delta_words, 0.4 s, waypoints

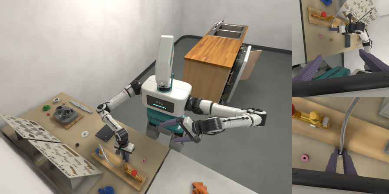R -190 1013 512, -4 100 -8, -92 0 39, 17. L 96 718 509, -72 63 30, -58 -78 23, 128. Base. Camera 1033, -3 65 76, 100 5 0

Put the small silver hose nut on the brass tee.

R right 4 up 82 near 10 tipnear 20 ccw 16 tipleft 5 close 17 L right 0 B500500500
